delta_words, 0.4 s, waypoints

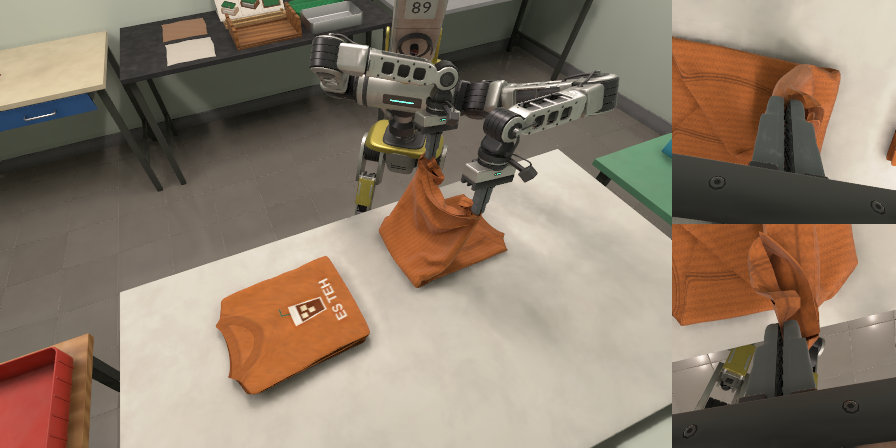R 239 661 781, -4 97 -25, -92 -14 -37, 2. L 320 661 576, -4 97 -24, -92 -13 -37, 3. Base. Camera 912, -3 78 63, 100 4 0

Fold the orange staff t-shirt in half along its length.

R left 3 near 1 cw 1 close 2 L left 6 near 2 cw 1 close 3 B500500509
